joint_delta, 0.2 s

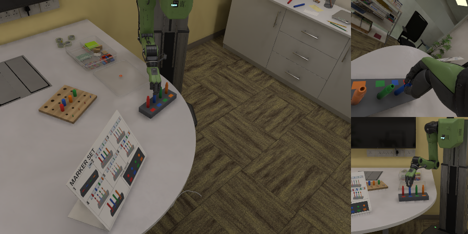R joints -11 -2 124 -70 -9, 427 -150 115, 11 -7 -99, 99 12 10, 9, tips 15 33 124, 24 54 124, 6 60 125, -10 43 56. Torso joints 764. Base. Camera 1752 -349 1247, -69 17 -70, 16 98 8

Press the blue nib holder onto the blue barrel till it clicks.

R517511532449520520t500491501i500515501m500509500r500498505 B500500500
